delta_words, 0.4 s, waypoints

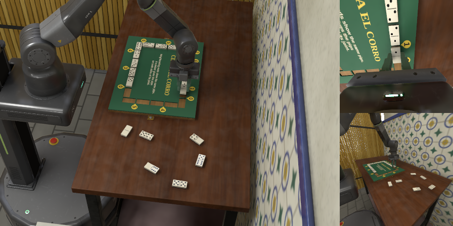R 73 1330 1305, 0 100 0, 99 0 -13, 23. Base. Camera 1373, 1 75 66, 100 -1 0

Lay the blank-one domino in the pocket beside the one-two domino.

R near 2 close 8 B500500500
